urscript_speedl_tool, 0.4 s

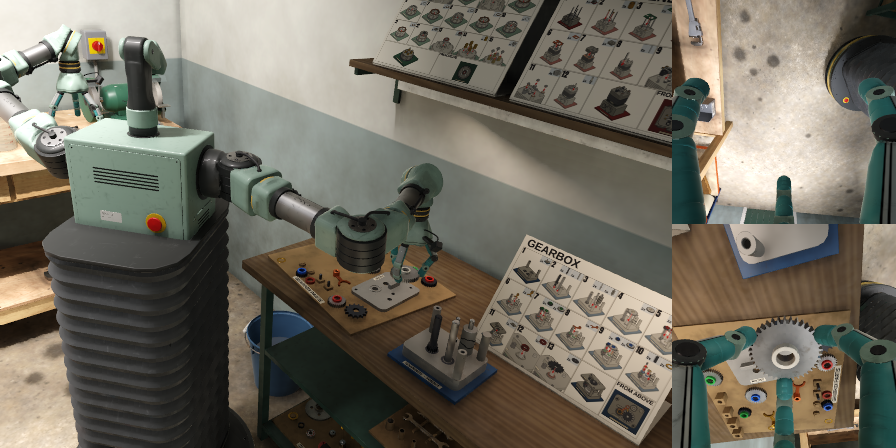R 233 672 1134, -1 100 0, -100 -1 2, 62, tips 0 -38 146, 35 20 146, -34 20 146. L -777 521 1657, 0 100 0, 99 0 -15, 142, tips 0 82 147, 71 -41 147, -71 -41 147. Base. Camera 842, 4 44 90, 100 -9 0

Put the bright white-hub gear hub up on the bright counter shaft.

speedl(in_tool([0.181, -0.132, -0.065, 0.00, 0.01, 0.40]), a=5) # right
rq_move(169) # right
set_thumb([0.000, 0.000, 0.000]) # right
set_index([0.000, 0.000, 0.000]) # right
set_middle([0.000, 0.000, 0.000]) # right
speedl(in_tool([0.000, 0.000, 0.000, 0.00, 0.00, 0.00]), a=5) # left
rq_move(0) # left
set_thumb([0.000, 0.000, 0.000]) # left
set_index([0.000, 0.000, 0.000]) # left
set_middle([0.000, 0.000, 0.000]) # left
set_base([0.000, 0.000, 0.000])
